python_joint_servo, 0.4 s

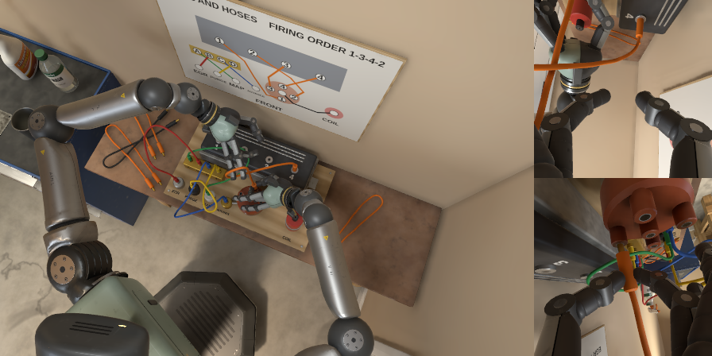R joints 92 16 -96 82 -43 28 -18, 548 153 164, -17 72 -67, -99 -13 10, 5, tips 0 -6 140, 23 78 145, 0 17 146, -23 78 145. L joints 110 66 -92 105 -53 27 -7, 598 204 325, 35 -68 -64, 89 46 -1, 25, tips 0 22 145, 23 -108 124, 0 -21 147, -23 -106 126. Torso joints 705. Base. Camera 349 -110 1309, 20 22 -96, 73 -68 0
right.servo_j([1.598, 0.285, -1.676, 1.426, -0.747, 0.494, -0.310])
right.gripper.move(0.005)
right.move_thumb(0.000, -0.006, 0.140)
right.move_index(0.023, 0.078, 0.145)
right.move_middle(0.000, 0.017, 0.146)
right.move_ring(-0.023, 0.078, 0.145)
left.servo_j([1.912, 1.156, -1.607, 1.832, -0.920, 0.470, -0.127])
left.gripper.move(0.025)
left.move_thumb(0.000, 0.022, 0.145)
left.move_index(0.023, -0.108, 0.124)
left.move_middle(0.000, -0.021, 0.147)
left.move_ring(-0.023, -0.106, 0.126)
torso.move(0.705)
base.move(0.000, 0.000, 0.000)

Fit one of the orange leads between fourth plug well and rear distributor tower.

right.servo_j([1.651, 0.159, -1.783, 1.207, -0.786, 0.765, -0.526])
right.gripper.move(0.000)
right.move_thumb(0.000, 0.023, 0.119)
right.move_index(0.023, 0.079, 0.145)
right.move_middle(0.000, -0.040, 0.097)
left.servo_j([1.914, 1.150, -1.605, 1.818, -0.929, 0.495, -0.118])
left.move_thumb(0.000, 0.023, 0.144)
left.move_index(0.023, -0.111, 0.118)
left.move_ring(-0.023, -0.114, 0.113)
